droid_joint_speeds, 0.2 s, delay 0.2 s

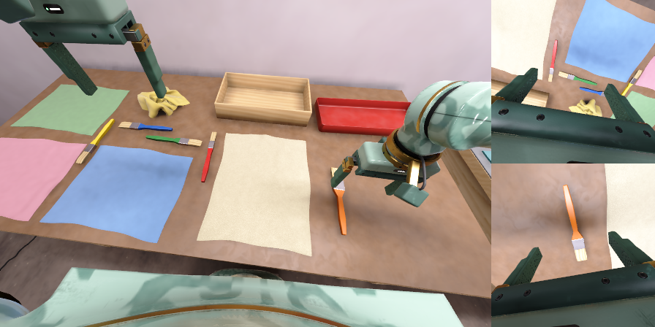R joints 106 65 -98 138 121 -104 112, 359 -250 115, 0 -1 -100, 11 99 -1, 110. L joints 143 50 -106 115 159 -115 101, 416 218 304, 0 0 -100, 0 100 0, 110. Torso joints 259. Base. Camera 169 4 479, 54 3 -84, 6 -100 0

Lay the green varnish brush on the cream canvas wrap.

[-0.05, 0.00, -0.01, -0.01, -0.07, 0.03, -0.02, 0.13, -0.32, 0.07, 0.14, -0.05, -0.23, -0.04, -0.63, 0.15, 0.000, 0.000, 0.000, 0.00]
